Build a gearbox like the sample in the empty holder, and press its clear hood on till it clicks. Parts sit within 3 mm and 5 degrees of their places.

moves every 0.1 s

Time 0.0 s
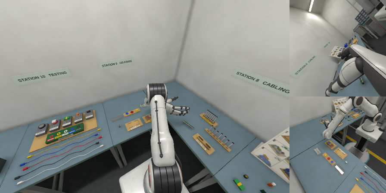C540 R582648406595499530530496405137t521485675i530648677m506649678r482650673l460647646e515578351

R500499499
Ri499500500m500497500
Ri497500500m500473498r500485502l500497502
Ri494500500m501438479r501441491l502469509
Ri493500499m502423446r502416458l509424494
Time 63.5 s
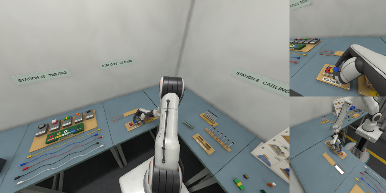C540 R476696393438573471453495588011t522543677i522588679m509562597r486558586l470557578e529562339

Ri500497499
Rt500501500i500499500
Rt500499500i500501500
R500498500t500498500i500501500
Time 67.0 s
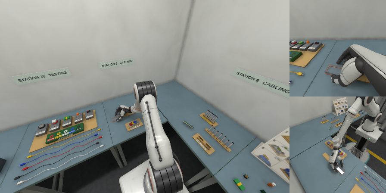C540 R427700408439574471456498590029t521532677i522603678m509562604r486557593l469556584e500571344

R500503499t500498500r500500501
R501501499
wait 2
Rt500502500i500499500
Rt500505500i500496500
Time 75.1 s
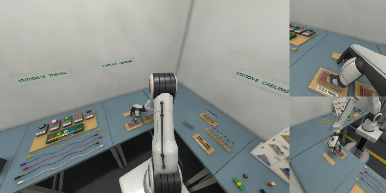C540 R469692401461589478453501588035t530527676i521605678m509562605r486557594l469555585e516553330

Rt485501501
Rt482502501
Rt481503500
R495517492t479504499
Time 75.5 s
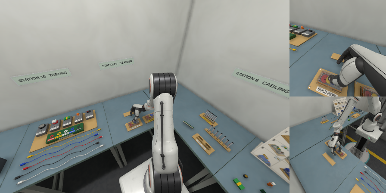C540 R469692402461590479454501589037t530525677i521605678m509562605r486557594l469555585e516552330

R495512491t478505499
R496505491t476502498i500505500
R497494493t477494498i500510500
R499481497504500503500t479487498i500511501
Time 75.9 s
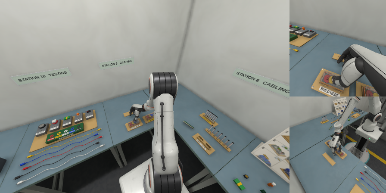C540 R469689399461589478454501589041t510525676i521612678m509562605r486557594l469555585e517551327

R503466495502500506500t487485498
R506457490499500509500t509493500i500503500
R509460484495499511500t516498502
R511467482492499514500t515501502
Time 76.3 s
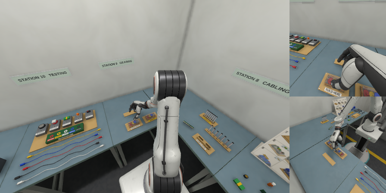C540 R471673395450583475454498589053t516515676i521617678m509562605r486557594l469555585e520544318

R511475483492499513500
R509481486494499511500t503501500
R505488489495499508500
R503493493496500505500
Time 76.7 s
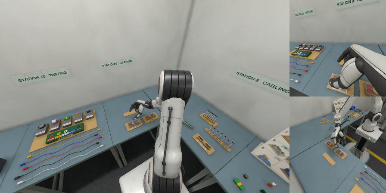C540 R473665389439573469454499589052t521516677i521617678m509562605r486557594l469555585e524543316

R502496496498499503500
R502497497499499502500
hold
hold
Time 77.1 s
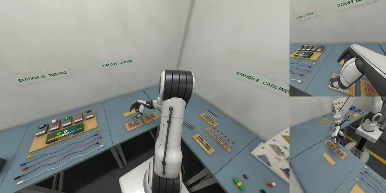C540 R474664388437571468453499588052t521516677i521617678m509562605r486557594l469555585e525544316

hold
hold
hold
hold
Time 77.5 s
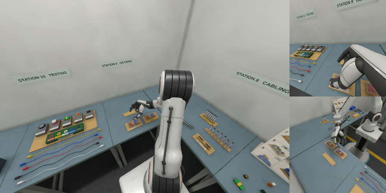C540 R474664388437571468453499588052t521516677i521617678m509562605r486557594l469555585e525544316

hold
hold
hold
hold
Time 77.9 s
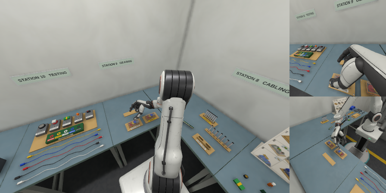C540 R474664388437571468453499588052t521516677i521617678m509562605r486557594l469555585e525544316

done
